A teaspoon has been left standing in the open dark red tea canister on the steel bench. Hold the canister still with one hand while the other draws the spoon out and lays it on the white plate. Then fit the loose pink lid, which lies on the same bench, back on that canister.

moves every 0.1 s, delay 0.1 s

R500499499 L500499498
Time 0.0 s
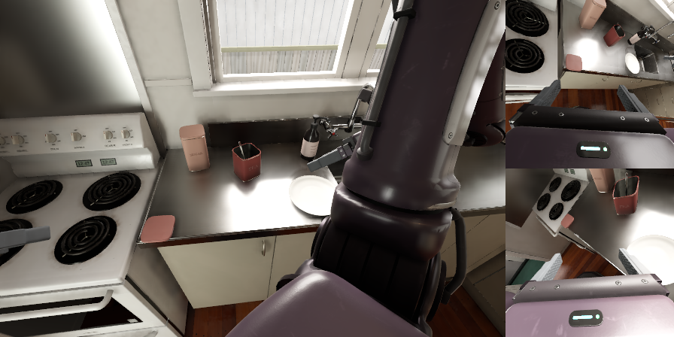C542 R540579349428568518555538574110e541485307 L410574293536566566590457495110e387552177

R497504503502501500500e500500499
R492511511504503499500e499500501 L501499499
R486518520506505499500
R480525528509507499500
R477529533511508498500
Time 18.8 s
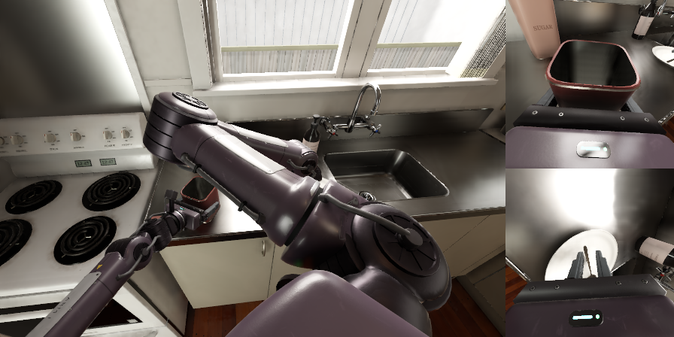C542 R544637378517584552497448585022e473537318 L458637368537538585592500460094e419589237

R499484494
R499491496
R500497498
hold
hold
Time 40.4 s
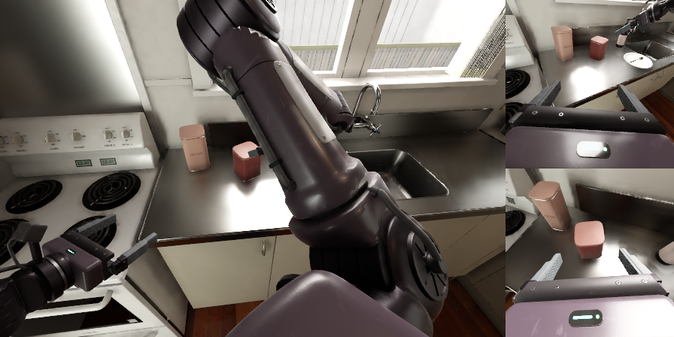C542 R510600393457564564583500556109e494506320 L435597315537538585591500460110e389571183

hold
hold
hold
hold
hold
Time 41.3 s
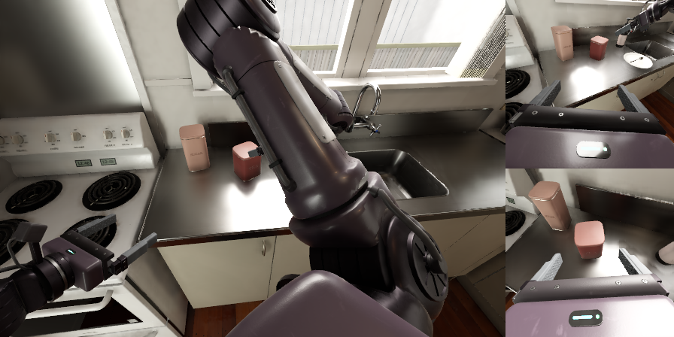C542 R510600393457564564583500556109e494506320 L435597315537538585591500460110e389571183

done
